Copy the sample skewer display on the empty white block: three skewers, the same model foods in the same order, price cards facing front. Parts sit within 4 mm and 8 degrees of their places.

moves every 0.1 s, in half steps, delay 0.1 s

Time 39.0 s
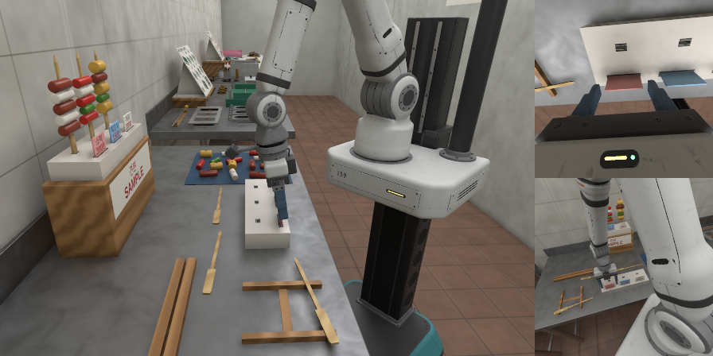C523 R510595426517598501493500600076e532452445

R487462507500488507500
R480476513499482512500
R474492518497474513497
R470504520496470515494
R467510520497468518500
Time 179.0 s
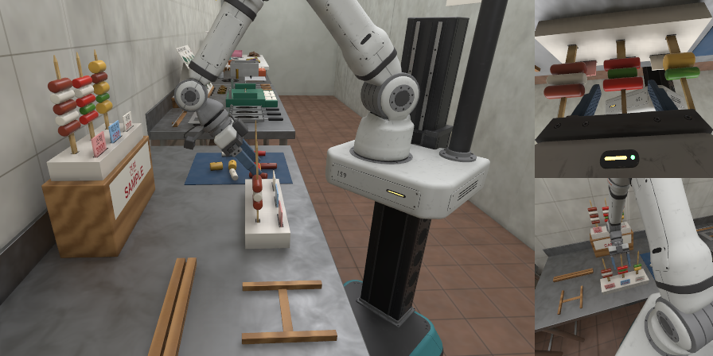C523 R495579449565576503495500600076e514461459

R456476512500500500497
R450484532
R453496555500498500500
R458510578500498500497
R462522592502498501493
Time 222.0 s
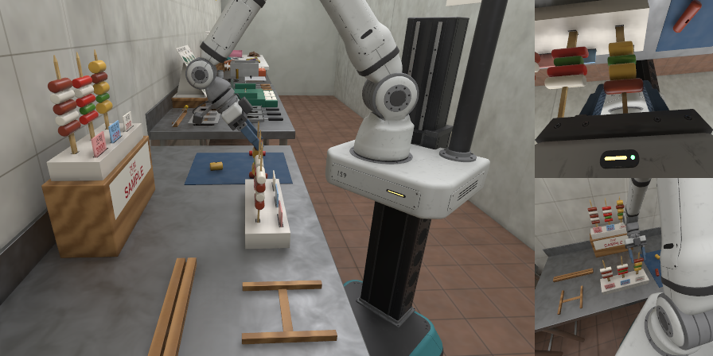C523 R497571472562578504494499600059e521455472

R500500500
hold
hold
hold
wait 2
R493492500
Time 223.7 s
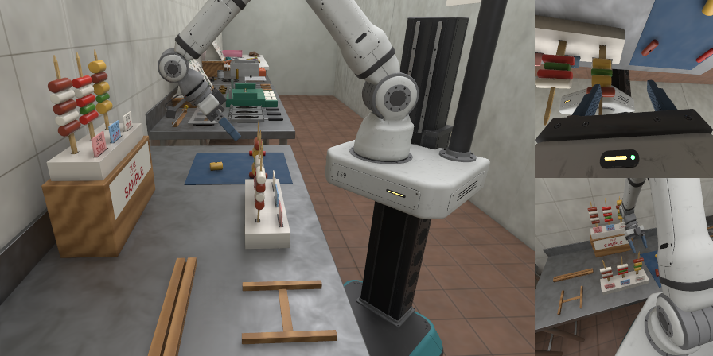C523 R478568482559578522464500593074e513460471

R496528575500462500500
R512530590500462500500
R520534599502460501500
R525536602502460501500
R527536603502462501500
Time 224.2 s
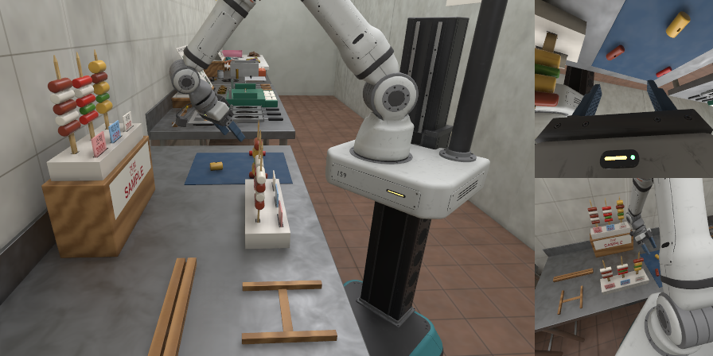C523 R477575503547578542434500575074e512461476

R527536603502462501500
R526536601501460498500
R526536601501460498500
R526536601502462501500
R526536601502462501500
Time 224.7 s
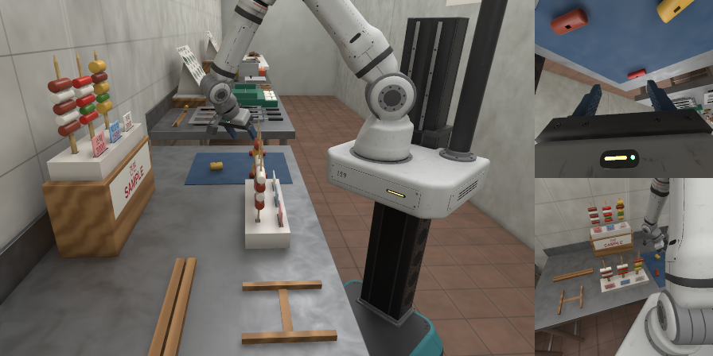C523 R484585531530577556412500547074e514461488

R525536599502462501500
R524538597502462501500
R523540591502464501500
R521540571500470500500
R515538552500478500500
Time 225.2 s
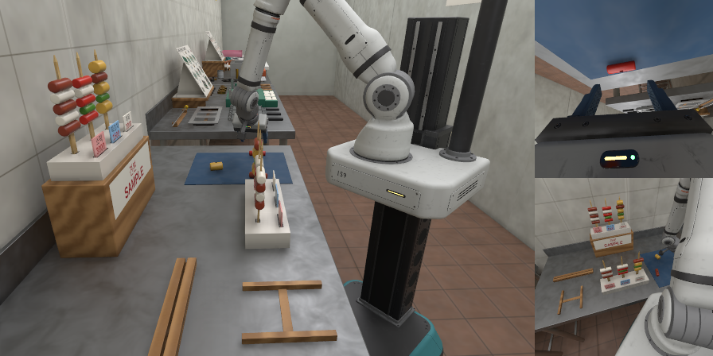C523 R490595557509577563401500514074e516464504

R508532529
R503522512502496501500
R500512503
hold
hold
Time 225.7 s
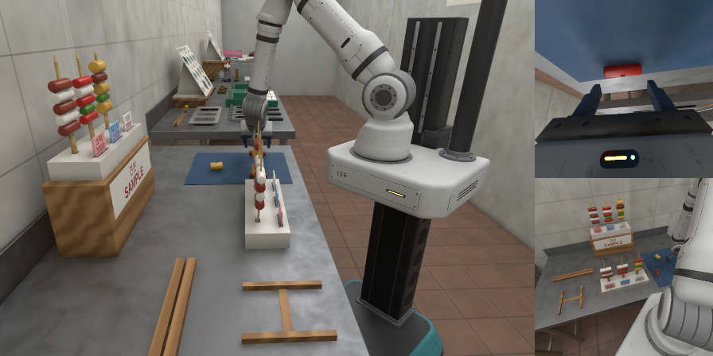C523 R492603564502577564400500503074e515469512

hold
R500506500
R500512500
R500522500500498500500
R500528500
R500524500
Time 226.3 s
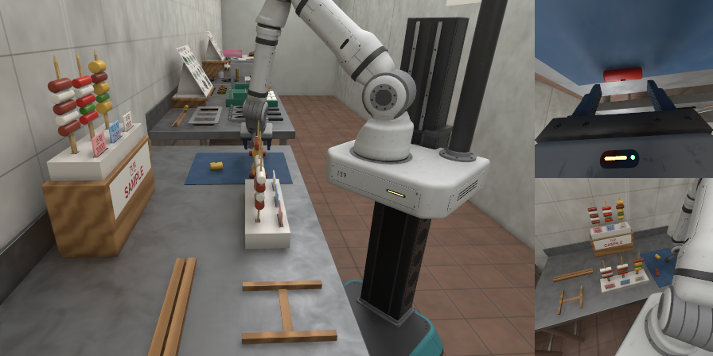C523 R492606564502577564400500503074e513471513

R500518500
hold
hold
hold
R500500500498500499482
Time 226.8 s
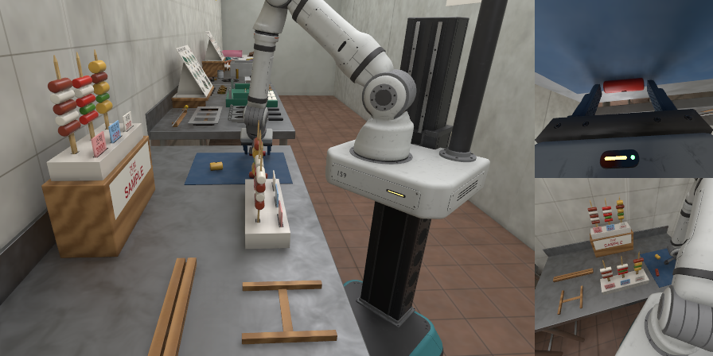C523 R492609564501577564400500503074e511474515

hold
hold
hold
hold
hold
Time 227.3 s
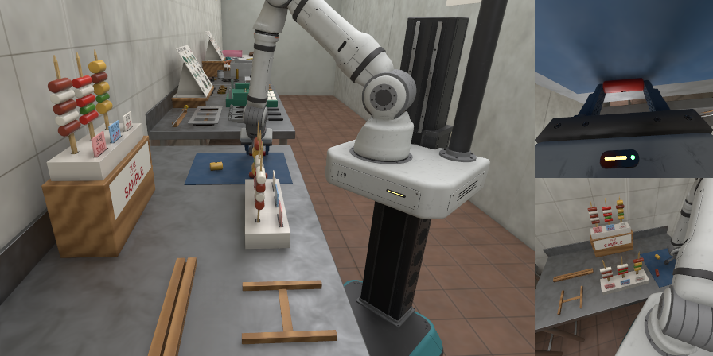C523 R492610564502577564400500503061e511474515

hold
R500500500500500500492
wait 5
R500490500
R498478499
R497460490500504500500
R494448478500508500500
R491444456500516500500
R487446437501524498500
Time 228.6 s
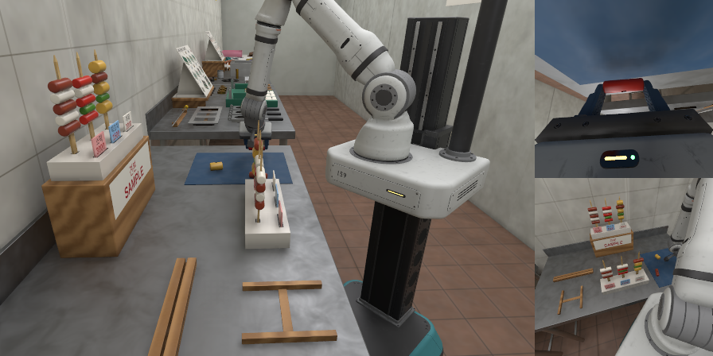C523 R491602562503577564400500505061e515468510

R481452420501530498500
R479458409500534500500
R479458403500536500500
R480458401498536499500
R477458402498538499500
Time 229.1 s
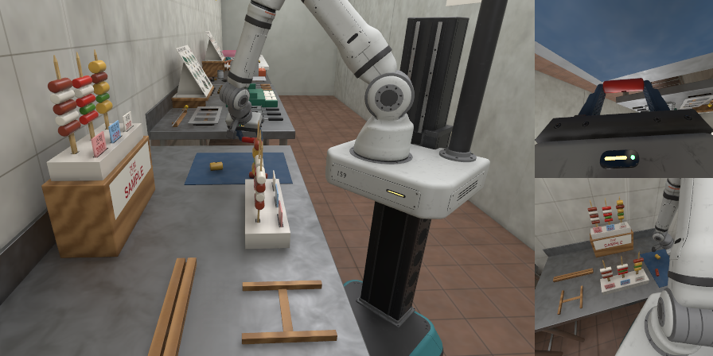C523 R487589541520576561405500532061e515461493

R477460402500538500500
R477460402500536500500
R477458402500536500500
R477458402497538500500
R477458402498536499500
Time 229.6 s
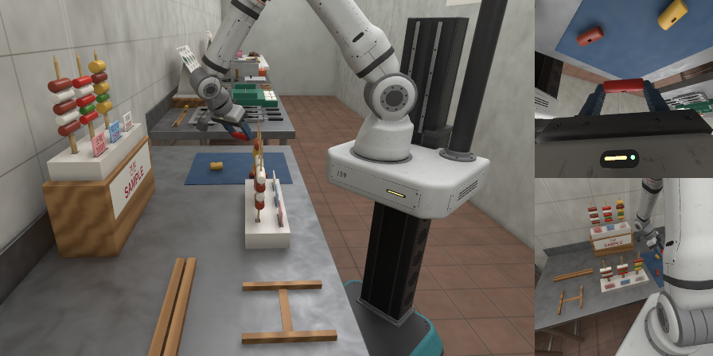C523 R481578514539576551421499561061e515459479

R480458401500536500500
R485458401500538500500
R495458401500538500500
R507456402498538499500
R517456402498538499500
